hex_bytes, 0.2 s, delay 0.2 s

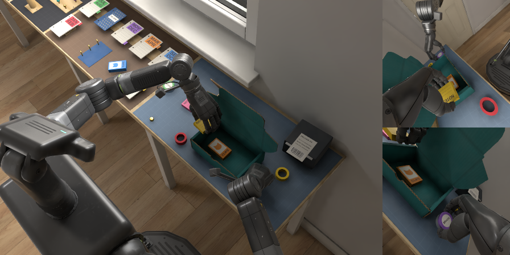R 95 1139 489, 0 100 0, 51 0 86, 40, tips 15 17 124, 21 72 125, 4 72 125, -12 66 122, -27 68 110. L -60 1077 689, -1 100 0, -62 -1 78, 46, tips 15 -15 124, 21 -75 125, 4 -75 125, -13 -75 122, -28 -71 109. Base. Camera 2007, -8 84 53, 100 9 0

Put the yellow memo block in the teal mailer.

7FC7FE800800800800BBE8008008008008008008008008008008008008008008007FB70D9447F48147A9AE38008008008008008007FE80080C800800800800800800800800800
